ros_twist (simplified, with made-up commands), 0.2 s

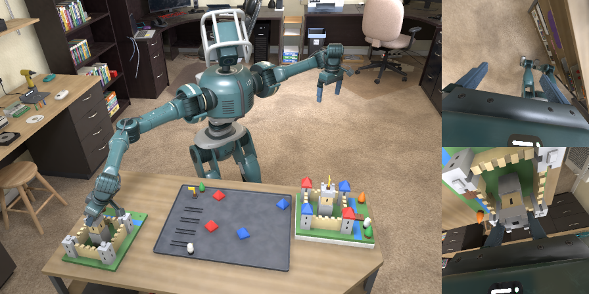R 291 -768 148, -37 -34 -86, 67 -74 0, 48. L 358 342 315, 0 0 -100, 0 -100 0, 110. Base. Camera 1262 -794 1006, -71 42 -57, 54 84 -5

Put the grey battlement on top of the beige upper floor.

right_twist: {linear: {x: 0.000, y: 0.000, z: 0.000}, angular: {x: 0.00, y: 0.00, z: 0.00}}
right_gripper: {position: 0.058}
left_twist: {linear: {x: 0.000, y: 0.000, z: 0.000}, angular: {x: 0.00, y: 0.00, z: 0.00}}
left_gripper: {position: 0.110}
cmd_vel: {linear: {x: 0.000, y: 0.000}, angular: {z: 0.00}}
